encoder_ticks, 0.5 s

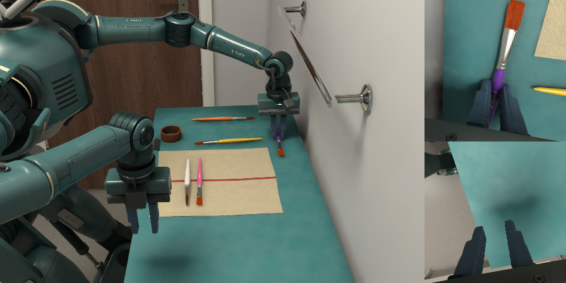R joints 112 76 -116 137 -90 82 -30, 306 -276 93, 1 1 -100, 100 0 1, 26. L joints 86 21 -102 51 -85 75 -62, 618 193 14, 4 0 -100, -100 4 -4, 12. Torso joints 336. Base. Camera 451 -951 679, -2 86 -51, 100 0 -3
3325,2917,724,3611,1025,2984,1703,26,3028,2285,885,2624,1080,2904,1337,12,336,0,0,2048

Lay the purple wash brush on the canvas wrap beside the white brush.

3324,2917,723,3611,1023,2982,1703,26,3106,2411,877,2953,1061,2935,1538,8,337,0,0,2048
